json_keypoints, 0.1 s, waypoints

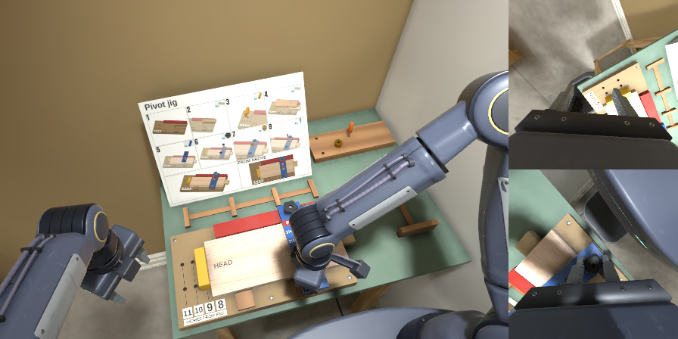R 270 27 943, -7 -10 -99, -80 60 0, 33. L 330 393 1040, 0 0 -100, 81 -59 0, 73. Base. Camera 81 177 1673, 57 -10 -82, -23 -97 -4
{"right": {"points": [279.0, 39.5, 1062.3, 291.4, 11.6, 943.3, 249.0, 43.2, 943.2]}, "left": {"points": [329.6, 393.5, 1160.1, 367.2, 366.0, 1040.2, 292.0, 420.3, 1040.0]}, "base": [0.0, 0.0, 0.000]}

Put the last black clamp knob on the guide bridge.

{"right": {"points": [278.9, 39.4, 1062.7, 296.3, 8.1, 943.7, 244.4, 46.9, 943.5]}, "left": {"points": [329.7, 393.7, 1160.1, 367.2, 366.1, 1040.1, 292.1, 420.4, 1040.0]}, "base": [0.4, 0.1, 0.000]}
